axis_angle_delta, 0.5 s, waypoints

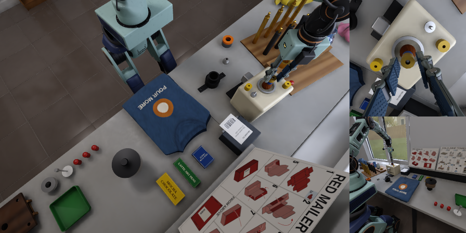R 621 188 220, 0 -1 -100, 68 73 0, 33. Base. Camera 651 -308 759, -29 22 -93, 68 73 -4

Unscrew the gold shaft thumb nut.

position: -0.1 0.1 0.0; rotation: 0.00 0.00 -1.00 48.9
base: 0.0 0.0 0.0
